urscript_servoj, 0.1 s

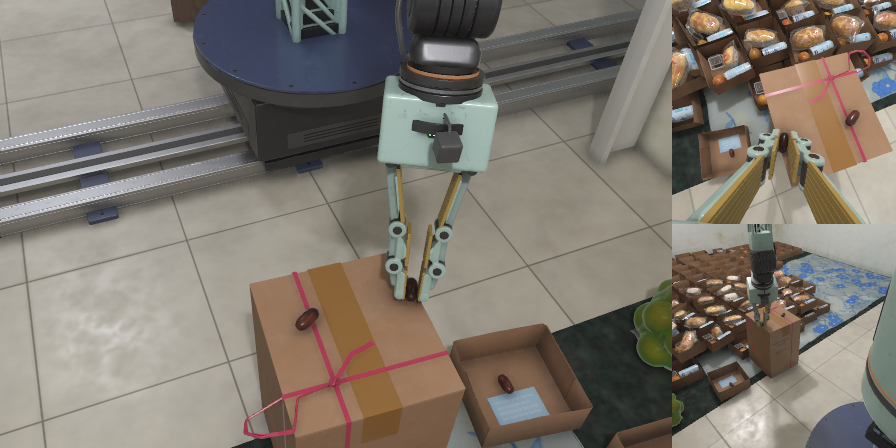R joints 9 81 105 16 -24 5, 757 -154 341, 27 -16 -95, -49 -87 0, 16. Torso joints 55. Camera 1204 -461 977, -64 29 -72, 38 92 3
servoj([0.1582, 1.4216, 1.8276, 0.2747, -0.4201, 0.0791])
rq_move(232)
set_torso([0.055])

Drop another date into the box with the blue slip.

servoj([0.1542, 1.4001, 1.8508, 0.2763, -0.4216, 0.0816])
rq_move(234)
